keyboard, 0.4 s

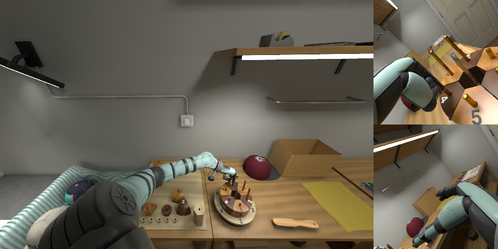R 421 463 -67, -25 2 97, 97 -6 25, 81, tips 13 -10 103, 18 89 104, 3 90 105. L 246 605 449, 34 94 -10, -94 34 1, 0, tips 18 -37 68, 15 -39 104, 5 -36 63. Base. Head 46 28. Camera 1539, -1 48 88, 100 1 0

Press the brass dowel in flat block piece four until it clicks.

R> s1 L> d1 f3 s1 index -1 -2 0
